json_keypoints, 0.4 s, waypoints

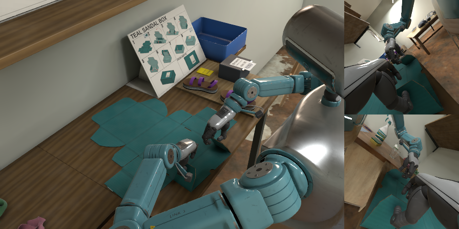R 381 -45 55, 6 26 -96, 21 94 27, 23, tips 16 17 107, 17 66 107, 6 44 74. L 382 79 56, 6 -26 -96, -20 94 -27, 23, tips 16 -17 107, 17 -66 107, 6 -44 74. Base. Camera -76 663 853, 53 -58 -62, -74 -67 -1
{"right": {"points": [374.8, -76.1, 171.1, 377.0, -65.2, 49.7, 386.0, -24.6, 61.2], "thumb": [15.8, 16.6, 106.8], "index": [17.4, 66.0, 107.3], "middle": [6.0, 43.6, 74.3]}, "left": {"points": [375.1, 110.3, 172.0, 377.6, 99.2, 50.6, 386.3, 58.6, 62.2], "thumb": [15.7, -16.9, 106.8], "index": [17.4, -66.2, 107.0], "middle": [6.4, -43.7, 73.9]}, "base": [0.0, 0.0, 0.000]}

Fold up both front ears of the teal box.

{"right": {"points": [370.4, -72.2, 148.4, 376.8, -41.5, 31.3, 383.1, -9.9, 45.2], "thumb": [16.7, 24.8, 105.3], "index": [17.5, 64.8, 106.7], "middle": [6.0, 43.7, 71.0]}, "left": {"points": [370.8, 106.3, 149.4, 377.0, 75.2, 32.3, 383.4, 43.4, 46.4], "thumb": [16.8, -23.9, 105.6], "index": [17.9, -64.7, 106.6], "middle": [6.3, -43.7, 71.9]}}
